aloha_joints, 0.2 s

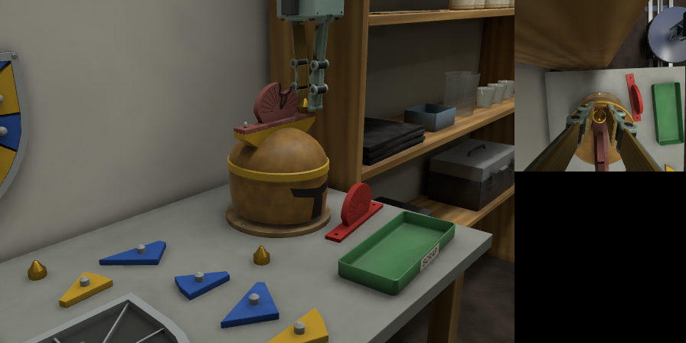R joints -33 43 99 0 38 -47, 702 436 237, 0 0 -100, -98 18 0, 26. Torso joints 212. Camera 49 1241 420, 68 -67 -32, -71 -71 -3
[-0.575, 0.758, 1.727, 0.004, 0.658, -0.822, 0.15, 0.212]

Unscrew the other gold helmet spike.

[-0.574, 0.759, 1.726, 0.000, 0.651, -1.179, 0.05, 0.212]
